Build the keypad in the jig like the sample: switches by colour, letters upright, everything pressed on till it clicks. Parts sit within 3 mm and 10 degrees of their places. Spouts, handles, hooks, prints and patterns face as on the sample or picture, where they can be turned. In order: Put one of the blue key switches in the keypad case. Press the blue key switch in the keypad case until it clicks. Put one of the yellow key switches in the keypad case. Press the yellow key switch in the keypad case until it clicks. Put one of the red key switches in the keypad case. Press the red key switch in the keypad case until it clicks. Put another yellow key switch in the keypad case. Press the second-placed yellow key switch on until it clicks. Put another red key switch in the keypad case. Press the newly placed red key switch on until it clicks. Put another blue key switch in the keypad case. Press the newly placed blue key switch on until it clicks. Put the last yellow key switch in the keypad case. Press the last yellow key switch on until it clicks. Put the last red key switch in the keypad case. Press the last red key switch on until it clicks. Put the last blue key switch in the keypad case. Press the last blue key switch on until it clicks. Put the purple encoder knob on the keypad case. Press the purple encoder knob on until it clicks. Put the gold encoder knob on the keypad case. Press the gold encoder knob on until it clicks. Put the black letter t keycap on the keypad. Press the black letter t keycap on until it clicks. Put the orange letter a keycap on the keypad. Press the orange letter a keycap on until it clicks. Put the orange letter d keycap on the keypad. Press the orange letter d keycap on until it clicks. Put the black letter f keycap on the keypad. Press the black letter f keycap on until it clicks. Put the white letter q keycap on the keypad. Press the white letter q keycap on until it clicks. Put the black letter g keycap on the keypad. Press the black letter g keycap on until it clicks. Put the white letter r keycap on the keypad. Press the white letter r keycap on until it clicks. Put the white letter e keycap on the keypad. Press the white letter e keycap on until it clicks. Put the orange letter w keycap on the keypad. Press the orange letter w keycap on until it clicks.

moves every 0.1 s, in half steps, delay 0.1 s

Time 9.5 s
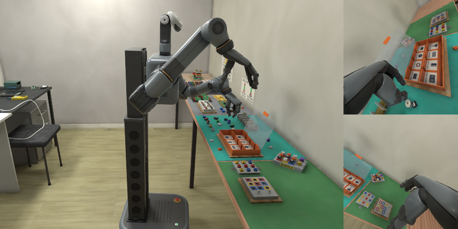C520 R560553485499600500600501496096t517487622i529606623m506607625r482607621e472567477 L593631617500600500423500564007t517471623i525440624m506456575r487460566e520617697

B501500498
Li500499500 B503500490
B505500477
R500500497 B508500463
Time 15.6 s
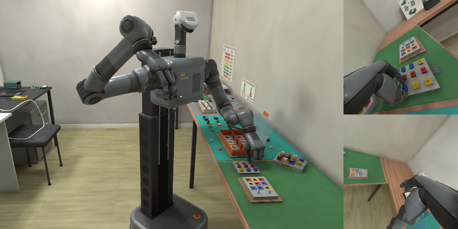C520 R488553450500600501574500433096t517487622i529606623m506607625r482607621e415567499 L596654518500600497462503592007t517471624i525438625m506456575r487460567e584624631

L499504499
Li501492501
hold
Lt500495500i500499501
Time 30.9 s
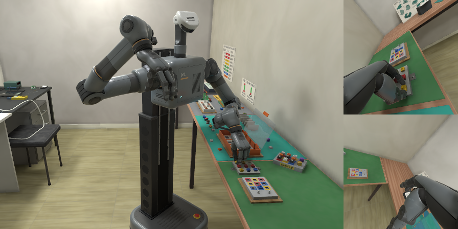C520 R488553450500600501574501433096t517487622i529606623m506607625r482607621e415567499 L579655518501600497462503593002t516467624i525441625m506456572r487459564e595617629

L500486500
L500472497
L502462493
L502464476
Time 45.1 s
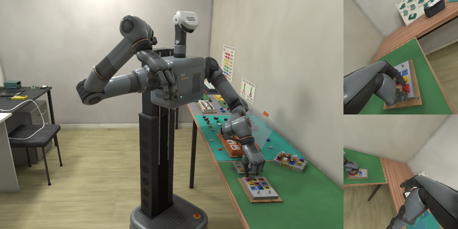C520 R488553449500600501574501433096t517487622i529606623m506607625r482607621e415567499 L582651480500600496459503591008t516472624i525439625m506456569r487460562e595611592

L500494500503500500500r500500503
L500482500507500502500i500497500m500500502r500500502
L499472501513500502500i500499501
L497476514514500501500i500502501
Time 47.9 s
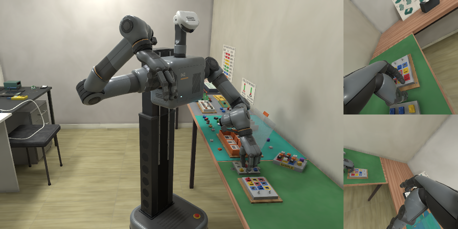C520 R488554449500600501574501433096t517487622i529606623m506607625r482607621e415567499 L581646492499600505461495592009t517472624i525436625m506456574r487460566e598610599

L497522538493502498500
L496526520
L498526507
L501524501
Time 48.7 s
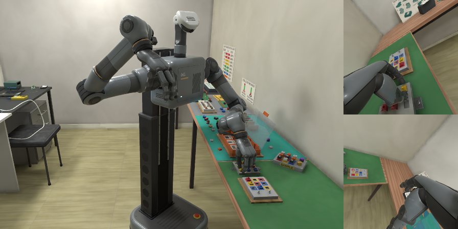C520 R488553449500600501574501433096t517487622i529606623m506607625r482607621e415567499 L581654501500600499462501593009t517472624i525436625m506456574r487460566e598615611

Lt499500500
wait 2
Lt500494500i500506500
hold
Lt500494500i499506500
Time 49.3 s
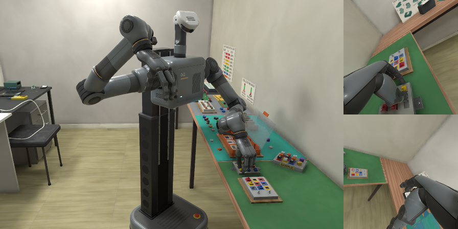C520 R488553449500600501574501433096t517487622i529606623m506607625r482607621e415567499 L580654501500600499462501593008t517471624i525437625m506456574r487460566e598615611

Lt500498499i499507499
Lt500495498i499504498
Lt501493498i500505498m500500497r500500497
hold
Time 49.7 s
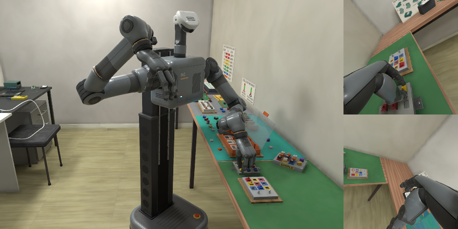C520 R488553449500600501574501433096t517487622i529606623m506607625r482607621e415567499 L581654501500600499462501593003t517469624i524442625m506456574r487460566e598615611

Lm500500497r500500497
L500498500m500500497r500500497
L500492500
L503478497
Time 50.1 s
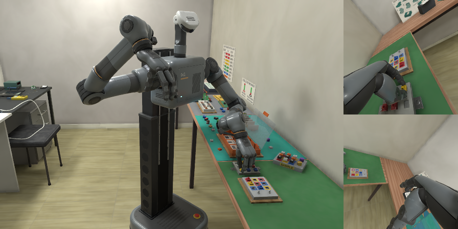C520 R488553450500600501574501433096t517487622i529606623m506607625r482607621e415567499 L581654501500600499462501592002t517468624i525441625m506456571r487460563e598615611

L504464496e513486488
L509462483m500500498r500499499
L519468464
L528480442500498500500
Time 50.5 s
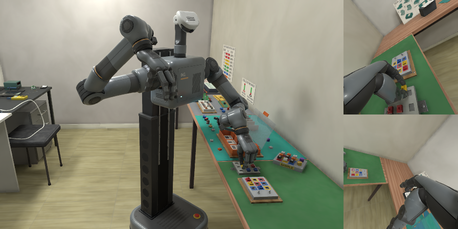C520 R488553450500600501574501433096t517487622i529606623m506607625r482607621e415567499 L582648499500600499462501592002t517467624i525441625m506456569r487459561e600612609

L537486422
L542492413500498500500
L545496410500498500500
L543502417
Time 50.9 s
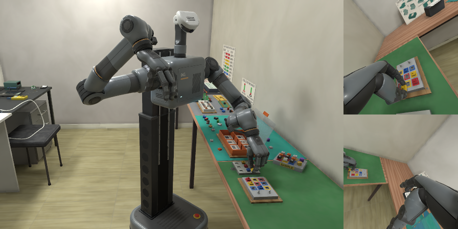C520 R488553449500600501574501433096t517487622i529606623m506607625r482607621e415567499 L589645484500600500461500592002t517467624i525441625m506456568r487459561e599608595

L534508431499498501500
L526512449
L517514468
L508516485
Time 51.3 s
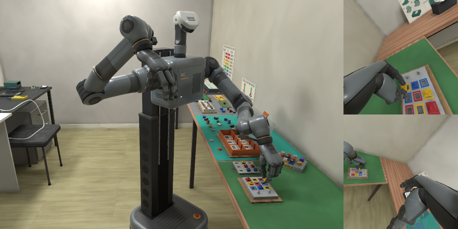C520 R488554449500600501574501433096t517487622i529606623m506607625r482607621e415567499 L597646467499600500459500591002t517467624i525441625m506456568r487459561e595601580

L503512494
L500508500
L499504501
hold
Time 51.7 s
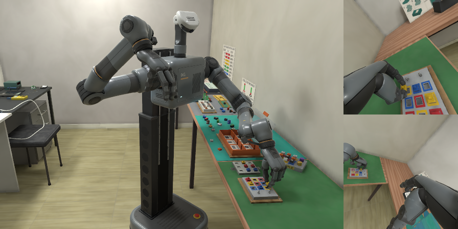C520 R488553449500600501574501433096t517487622i529606623m506607625r482607621e415567499 L598648466499600499459500591002t517467624i525441625m506456568r487459561e594602580

hold
L500504500499498499500
L500508503496498498500
L500512503496500498500
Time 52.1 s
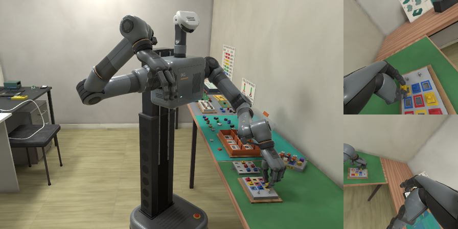C520 R488553449500600501574501433096t517487622i529606623m506607625r482607621e415567499 L598649466500600498459501591002t517467624i525441625m506456568r487459561e594602580

L499514501496500498500
L500512500
L500510500
hold
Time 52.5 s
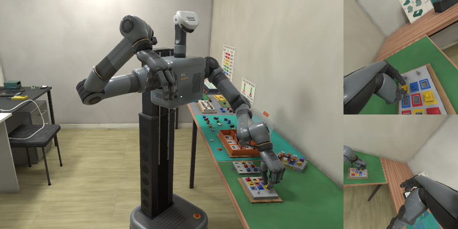C520 R488553450500600501574501433096t517487622i529606623m506607625r482607621e415567499 L598651466501600496459504591002t517467624i525441625m506456568r487459561e593604581

hold
hold
L503502500t501498499i500503499e506494500
L501498501t500499500i500500501
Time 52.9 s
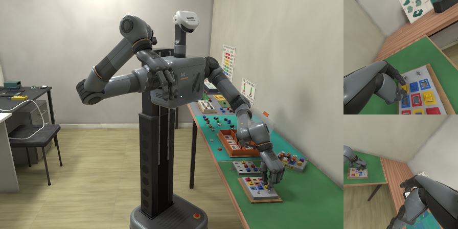C520 R488553450500600501574501433096t517487622i529606623m506607625r482607621e415567499 L598651466500600496459504591002t516467624i525441625m506456568r487459561e593604581

Lt500501500i500499500
Lt500501500i500498500
Lt500502500i500498499
Lt500503500i500497500
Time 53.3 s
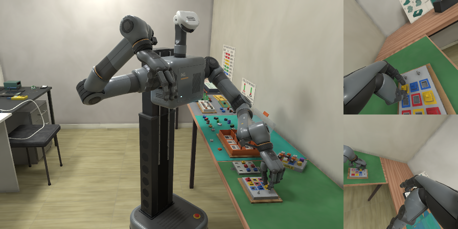C520 R488553449500600501574501433096t517487622i529606623m506607625r482607621e415567499 L598651466501600496459504591005t516469624i525439625m506456568r487459561e594603581

L501500499503500500500t500503500i500496500m500500501r500500501
Li500498500m500500504r500501503
L500496500503500500500m500500505r500501505
L500492500503500500500m500500505
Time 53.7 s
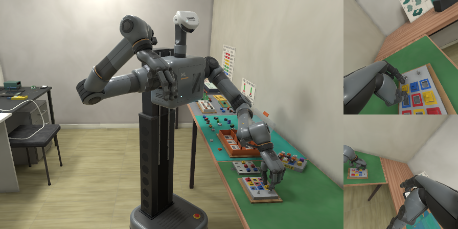C520 R488553449500600501574501433096t517487622i529606623m506607625r482607621e415567499 L598651466500600497459503591009t516472624i525436625m506456570r487459562e594603581

L499480499507500502500r500500503
L499470501513500502500t501500500m500500502
L498476515513500502500
L496490528513500502500m500500501
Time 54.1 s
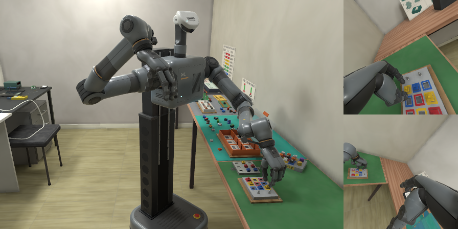C520 R488553449500600501574501433096t517487622i529606623m506607625r482607621e415567499 L598646467500600504459496591009t517472624i525436625m506456574r487460566e594600578

L498506524510500502500
L500516508507500502500
L500524500
L500528500i500499500
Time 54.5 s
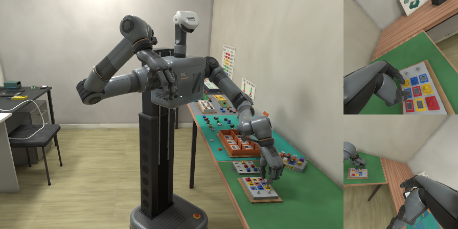C520 R488553450500600501574501433096t517487622i529606623m506607625r482607621e415567499 L597648470499600510459491591008t517472624i525438625m506456575r487460566e595600579

L500534503
L498538504
Li501494502
Li501493503
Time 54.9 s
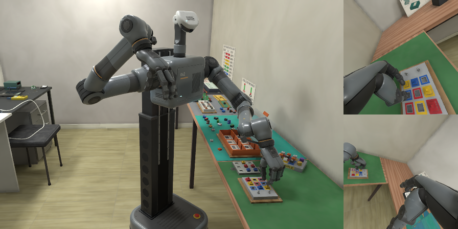C520 R488553450500600500574500433096t517487622i529606623m506607625r482607621e415567499 L598648469499600508459493591006t517472624i525441623m506456575r487460566e594600579

L498522507i501491503
L498508507i501490503
L498494504506500500500i501490503
L500484503
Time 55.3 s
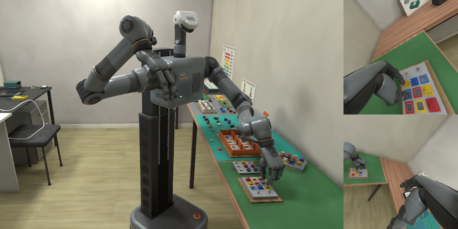C520 R488554450500600501574501433096t517487622i529606623m506607625r482607621e415567499 L597648470498600509458491591008t517472624i525438624m506456575r487460566e595600579

L500486500i501494502
L500492500i500503499
Li500505499
Li500505498
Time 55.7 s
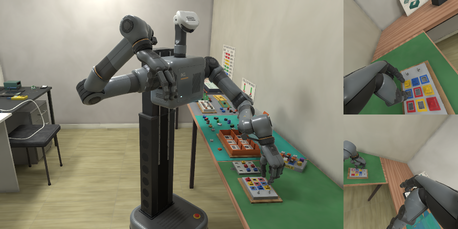C520 R488553449500600501574501433096t517487622i529606623m506607625r482607621e415567499 L597646470499599510459490590011t517472624i525432626m506456575r487460566e595599579

hold
hold
L500496508
L499494523499500499500
L501494545496500498500
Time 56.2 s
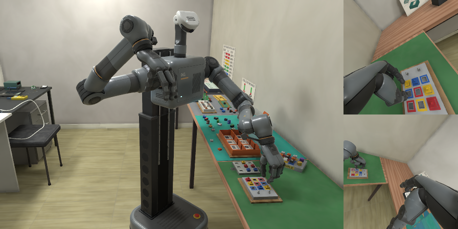C520 R488553449500600501574501433096t517487622i529606623m506607625r482607621e415567499 L597645471499599510459490590009t517472624i525436625m506456575r487460566e595600579

L500494568494502500500e534524572
L500496589494502500500
L498502602494504500500
L498508602493504501500
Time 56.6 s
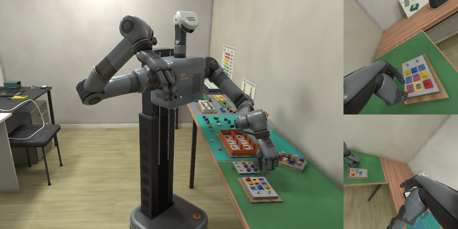C520 R488554449500600501574501433096t517487622i529606623m506607625r482607621e415567499 L597644485500600507459494591009t517472624i525436625m506456575r487460566e602605594

L499514596494502500500
L498518581496502498500
L500520562497502500500
L501522540499502501500
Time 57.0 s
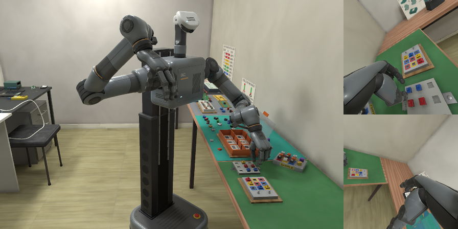C520 R488553450500600501574501433096t517487622i529606623m506607625r482607621e415567499 L597647505500600501461499592009t517472624i525436625m506456575r487460566e604610616

L499524520
L500526508500500500500
L501524501
L500518500
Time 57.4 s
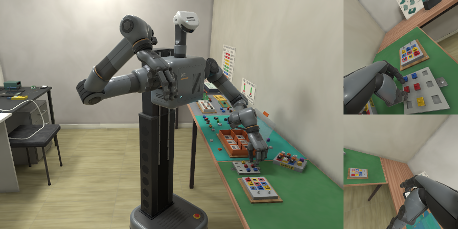C520 R488553449500600501574501433096t517487622i529606623m506607625r482607621e415567499 L597652511500600500462500593009t517472624i525436625m506456575r487460566e603611623

L499512499
hold
Li500499501
hold
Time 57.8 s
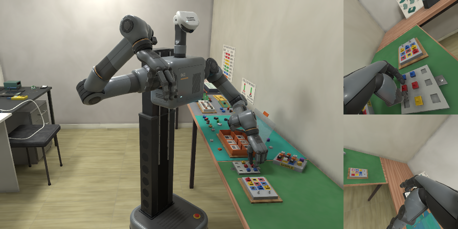C520 R488553450500600501574501433096t517487622i529606623m506607625r482607621e415567499 L597654511500600500462500593008t517472624i525437625m506456575r487460566e602612623

hold
Lt500499500i500498501
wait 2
Li500497501
Lt500496500i500503500
Lt500494500i500506500
hold
L501504501t500500499i499507500
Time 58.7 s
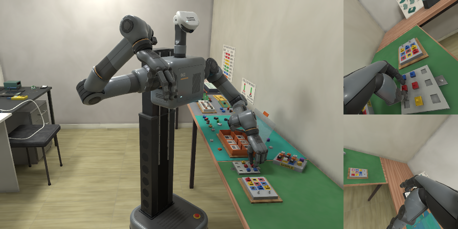C520 R488553449500600501574501433096t517487622i529606623m506607625r482607621e415567499 L597654510500600500462500593005t517469624i525439625m506456575r487460566e602612623

Lt501497499i500504499
Lt501493498i500506497m500500498r500500498
Lm500500497r500500497
Lt501492499
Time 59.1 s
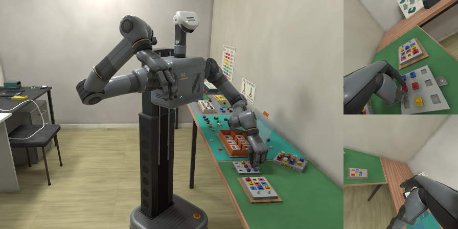C520 R488553449500600501574501433096t517487622i529606623m506607625r482607621e415567499 L597654510500600500462500593003t517469624i524442626m506456574r487460566e602612623

L500502503t501493499m500500497r500500497
L501496501i500506499m500500497
L501486499e509490498
L502470496i499507498m500500498r500499498
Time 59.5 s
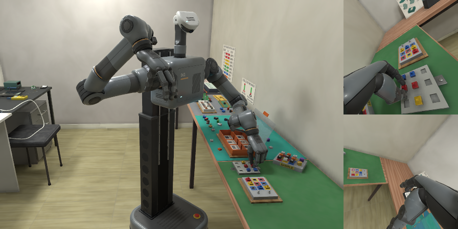C520 R488553449500600501574501433096t517487622i529606623m506607625r482607621e415567499 L597654511500600500462500593002t516467624i525441625m506456570r487459562e602612623

L498462491
L494464473
L491472449497498500500
L488484424
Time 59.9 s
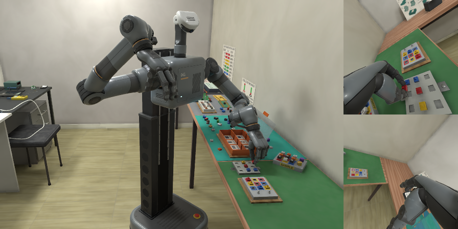C520 R488553450500600501574501433096t517487622i529606623m506607625r482607621e415567499 L596647508500600500462500593002t516468624i524442625m506456568r487459560e604610620

L484490409497498500500
L483494404496496501500
L483498407
L485504419497498500500
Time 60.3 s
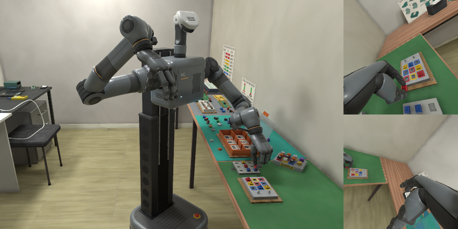C520 R488554449500600501574501433096t517487622i529606623m506607625r482607621e415567499 L593644489500600498460502592002t516468624i524442625m506456568r487458560e601609602

L489508432496498498500
L493514454
L495516474
L499514490
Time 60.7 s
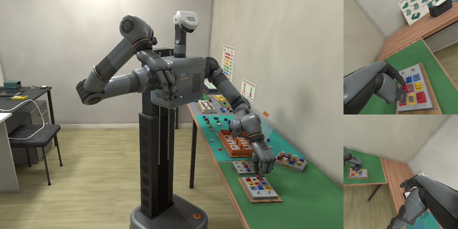C520 R488554449500600501574501433096t517487622i529606623m506607625r482607621e415567499 L591646474500600497459503591002t516468624i524442625m506456568r487458560e596607588

L500510500
hold
L500502500
hold
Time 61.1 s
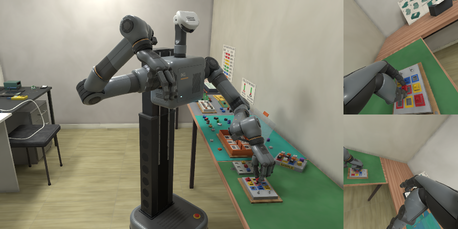C520 R488553449500600501574501433096t517487622i529606623m506607625r482607621e415567499 L590648473500600496459504591002t516468624i524442625m506456568r487458560e595607587

hold
hold
L500502500
L499506499499498501500
L499510499e500500500
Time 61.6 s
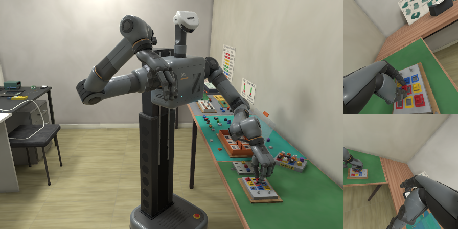C520 R488553449500600501574501433096t517487622i529606623m506607625r482607621e415567499 L590649473500600496459504591002t516468624i524442625m506456568r487458560e595607587

L499512499e503498500
L500512500
L500508500
L500504500
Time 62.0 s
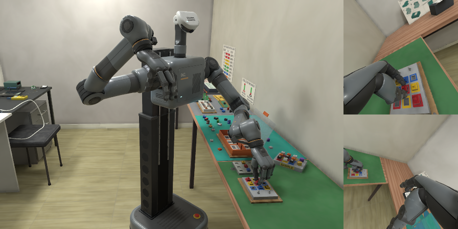C520 R488554449500600501574501433096t517487622i529606623m506607625r482607621e415567499 L590651473500600495458504591002t516468624i524442625m506456568r487458560e594608587

hold
hold
L500500500t501497499i500503499
L500498500t501500500i500501500
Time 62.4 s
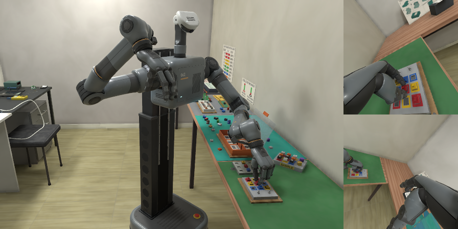C520 R488553449500600501574501433096t517487622i529606623m506607625r482607621e415567499 L590651473500600495458504591002t516468624i524442625m506456568r487458560e594608587

Lt500501500i500499500
Lt500502500i500498500
L501498501t500502500i500497500
Lt500503500i500497500
